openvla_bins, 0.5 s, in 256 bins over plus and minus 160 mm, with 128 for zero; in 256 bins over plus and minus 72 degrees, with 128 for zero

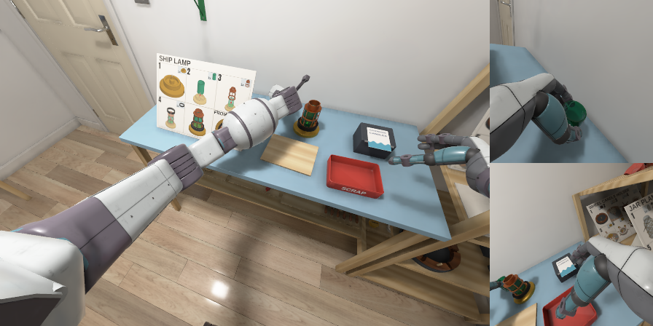R 446 -31 495, -39 -11 91, 86 -39 32, 111, tips 21 -8 153, 33 124 155, 9 124 155. L 204 -305 895, 55 -1 84, 70 55 -45, 51, tips 22 -20 153, 30 -90 154, 5 -91 154. Base. Camera 569, 0 -62 -78

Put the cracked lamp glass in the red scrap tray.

128 128 128 128 128 128 239 128 128 128 128 128 128 128 128 128 115 132 95 128 130 130 77 128 128 128 128 128 128 128 128 128 128 128 128
